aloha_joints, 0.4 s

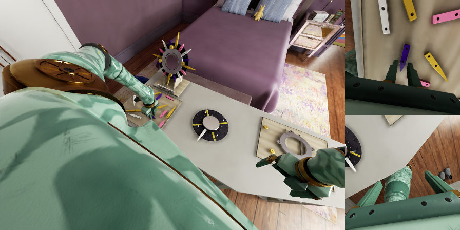R joints 78 40 -97 114 -136 95 -133, 382 -154 257, 0 0 -100, 0 -100 0, 110. L joints 54 67 -113 81 85 -35 -41, 282 482 31, -1 0 -100, 97 25 -1, 24. Torso joints 449. Base. Head 48 57. Camera 81 52 738, 36 40 -84, 74 -67 0
[0.937, 1.163, -1.970, 1.418, 1.488, -0.620, -0.708, 0.22, 1.364, 0.699, -1.696, 1.985, -2.373, 1.665, -2.320, 1.00, 0.449, 0.000, 0.000, 0.000, 0.835, 0.996]

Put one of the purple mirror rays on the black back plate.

[0.907, 1.128, -1.968, 1.364, 1.506, -0.588, -0.740, 0.22, 1.364, 0.699, -1.696, 1.984, -2.373, 1.665, -2.320, 1.00, 0.449, 0.000, 0.000, 0.000, 0.835, 0.996]
